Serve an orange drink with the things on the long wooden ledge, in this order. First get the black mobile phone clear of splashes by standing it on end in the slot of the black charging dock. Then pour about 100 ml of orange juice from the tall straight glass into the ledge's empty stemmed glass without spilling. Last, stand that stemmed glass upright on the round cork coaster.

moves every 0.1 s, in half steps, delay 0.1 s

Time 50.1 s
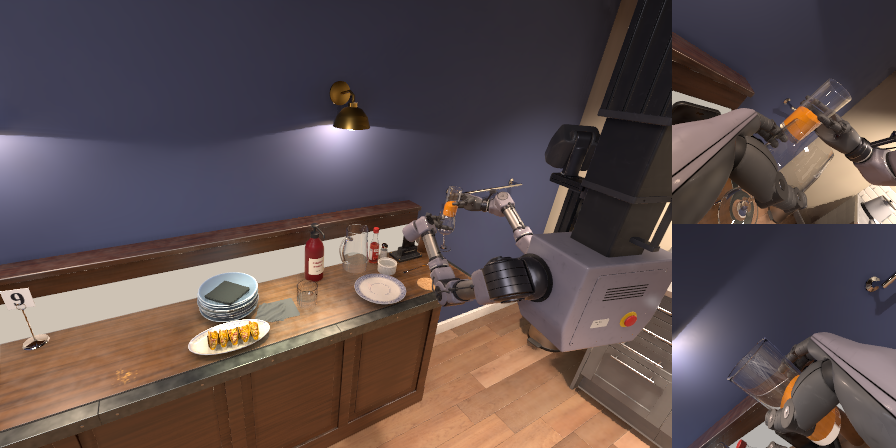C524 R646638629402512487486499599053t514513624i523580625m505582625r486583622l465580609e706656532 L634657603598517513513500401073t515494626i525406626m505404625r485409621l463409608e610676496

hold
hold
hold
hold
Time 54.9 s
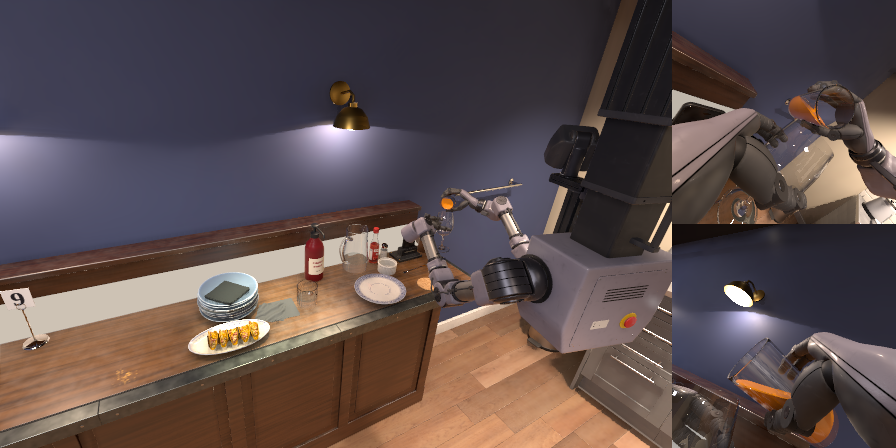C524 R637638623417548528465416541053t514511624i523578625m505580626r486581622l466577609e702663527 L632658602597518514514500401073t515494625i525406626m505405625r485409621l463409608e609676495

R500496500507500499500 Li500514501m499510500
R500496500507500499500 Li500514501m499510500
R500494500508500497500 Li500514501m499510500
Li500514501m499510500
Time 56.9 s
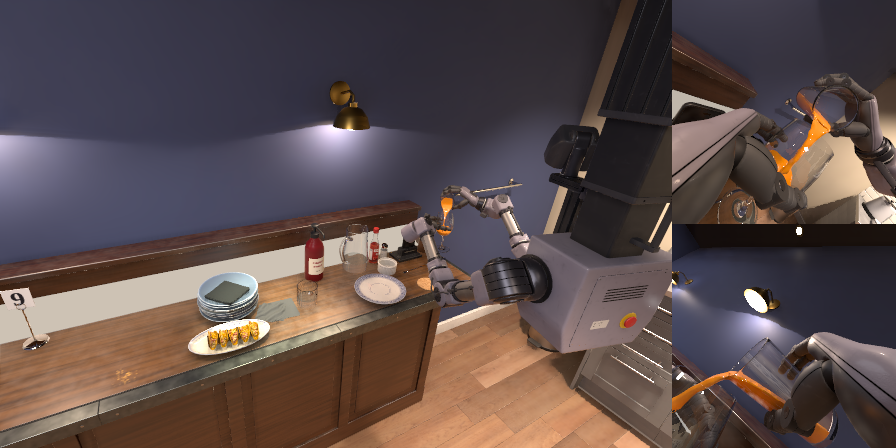C524 R636635622421547539458412521053t515511624i523578625m505580626r486581622l466577609e701663527 L632658602597518514514500401073t516494626i525406626m505405625r485409621l463409608e609676495

Lt503473498i500514501m499510500
Li500514501m499510500
Lt504473498i500514501m499510500
Li500514501m499510500
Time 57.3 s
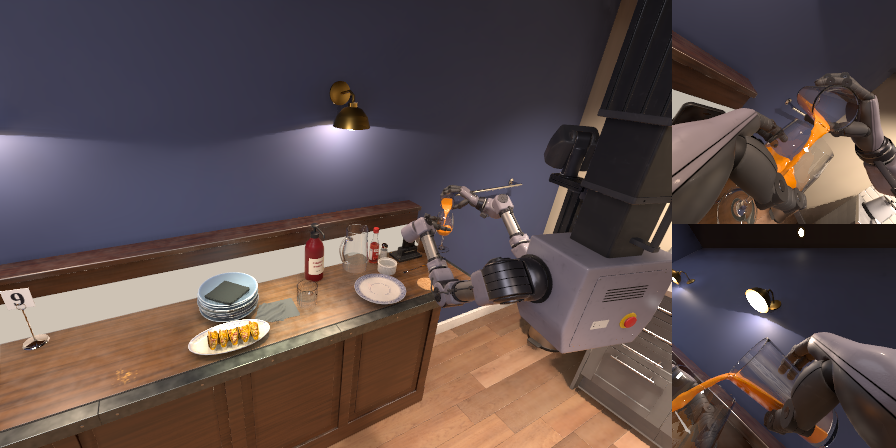C524 R636635622422547540457412520053t515511624i523578625m505580626r486581622l466577609e701663527 L632658602597518514514500401073t515494625i525406626m505404625r485408621l463409608e609676495

Li500514501m499510500
R499498502499500502500 Li500514501m499510500
R501500503497500503500 Li500514501m499510500
R501502503489500504500 Li500514501m499510500
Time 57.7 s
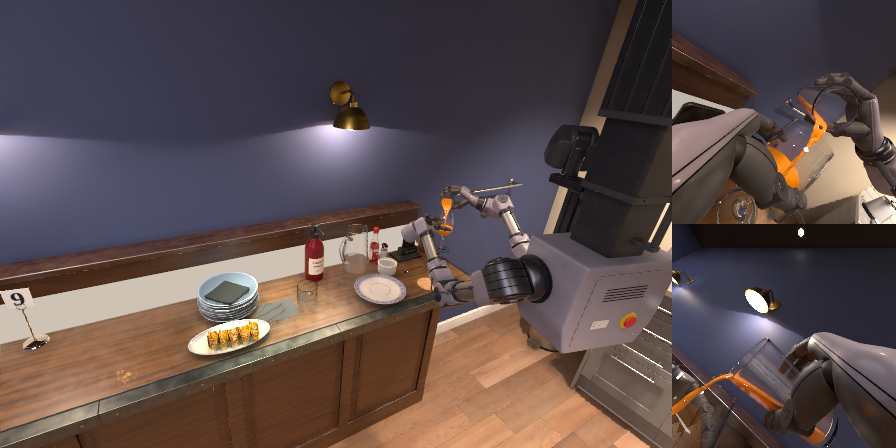C524 R636635622421547540458412520053t515511624i523578625m505580626r486581622l466577609e701663527 L632658602597518514514500401073t515494626i525406626m505404625r485408621l463409608e609676495

R501506503482500505500 Li500514501m499510500
R502510505476500509500 Li500514501m499510500
R503512508472500509500 Li500514501m499510500
R502512510469500510500 Li500514501m499510500
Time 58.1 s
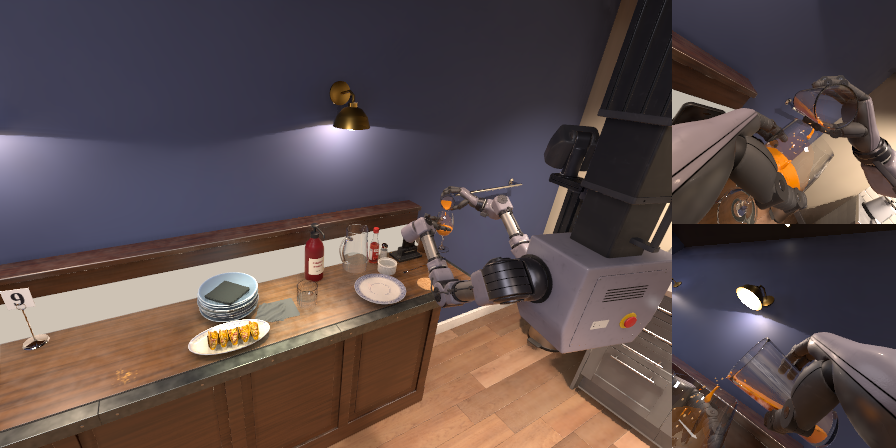C524 R637636623419548534462413531053t515511624i523578625m505580626r486581622l466577609e702663527 L632658602597518514514500401073t515494626i525406626m505404625r485408621l463409608e609676495

R502508510468500512500 Li500514501m499510500
R504506511472500509500 Li500514501m499510500
R504502511477500507500 Li500514501m499510500
R503500508484500506500 Li500514501m499510500
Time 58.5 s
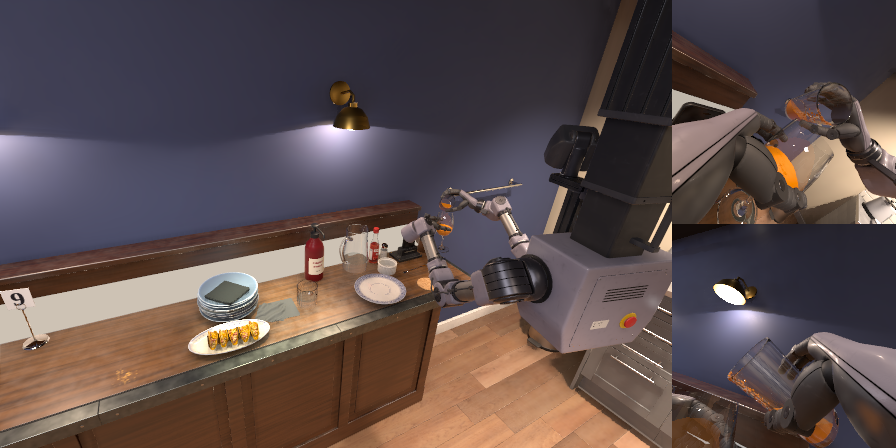C524 R637639624415547522469420551053t515511624i523578625m505580626r486581622l466577609e702662528 L632658602597518514514500401073t515494626i525406626m505404625r485408621l463409608e609676495

R502500505489500504500 Li500514501m499510500
R501500503 Li500514501m499510500
Li500514501m499510500
Li500514501m498510500
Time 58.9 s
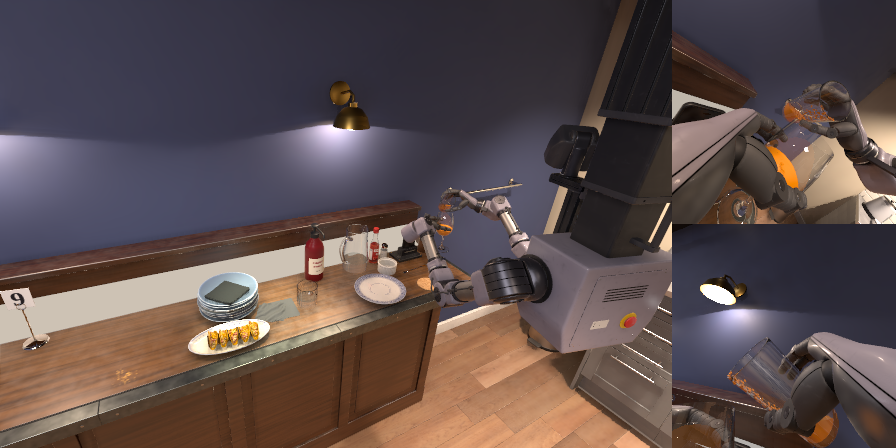C524 R637639625413546518472424559053t515511624i523578625m505580626r486581622l466577609e702661528 L632658602597518514514500401073t515494626i525406626m505404625r485408621l463409608e609676495

Li500514501m498510500
Li500514501m498510500
Li500514501m498510500
Li500514501m498510500
